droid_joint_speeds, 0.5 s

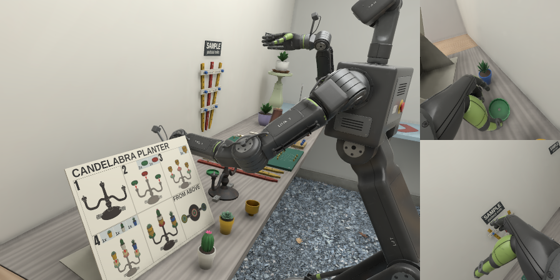R joints 67 35 -26 130 32 -88 115, 505 -121 569, 62 75 -23, 78 -61 13, 96, tips 15 -12 123, 21 106 124, 4 106 125, -13 107 122, -28 104 102. L joints 35 37 -31 63 2 -73 120, 580 514 37, 45 7 -89, 13 -99 -1, 48, tips 15 -4 124, 16 -91 125, 6 -43 75, -10 -40 66, -21 -39 60. Torso joints 448. Base. Camera -260 1169 545, 60 -74 -29, -76 -65 9

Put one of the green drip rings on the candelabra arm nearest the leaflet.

[0.00, 0.00, 0.00, 0.00, 0.00, 0.00, 0.00, 0.00, 0.000, 0.000, 0.000, 0.000, 0.000, 0.000, 0.000, 0.000, 0.000, 0.000, 0.000, 0.000, 0.000, 0.000, 0.000, 0.04, -0.06, -0.02, -0.10, -0.04, 0.04, 0.02, 0.49, 0.000, 0.000, 0.000, 0.000, 0.000, 0.000, 0.000, 0.000, 0.000, 0.000, 0.000, 0.000, 0.000, 0.000, 0.000, 0.000, 0.000, 0.000, 0.000]
